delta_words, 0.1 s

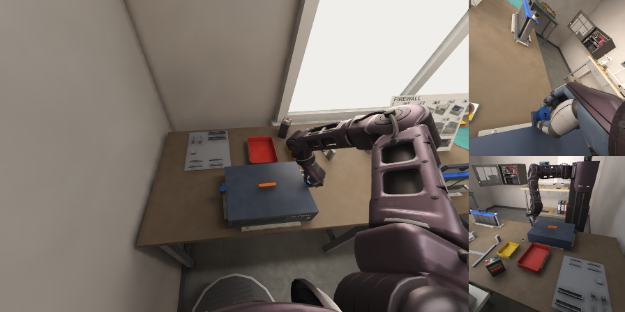R 306 555 360, 0 100 0, 82 0 -57, 17, tips 10 25 104, 20 54 105, 5 54 105, -8 35 47, -18 35 43. Base. Head -12 48. Camera 655, 0 74 67, 100 0 0

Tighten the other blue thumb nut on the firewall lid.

R up 1 tipaway 0 close 14t501504499i500498499m500498499r500500500l500500500 B500500500
